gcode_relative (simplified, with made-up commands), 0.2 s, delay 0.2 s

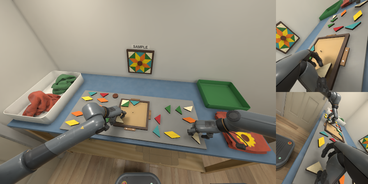R 344 -335 44, -1 1 -100, 35 94 0, 25, tips 18 18 108, 27 75 109, 6 44 74, -13 40 67. L 444 125 41, 0 1 -100, -73 68 1, 19, tips 17 -21 108, 26 -70 109, 6 -45 64, -13 -42 57. Base. Camera 130 -1 633, 68 0 -73, -1 -100 0

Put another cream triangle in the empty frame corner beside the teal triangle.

T1 G91 G1 X2.1 Y-0.3 Z-11.1 A0.0 B0.0 C0.0 S24.6
T2 G91 G1 X-0.8 Y-0.3 Z-2.6 A0.0 B0.0 C2.2 S4.4
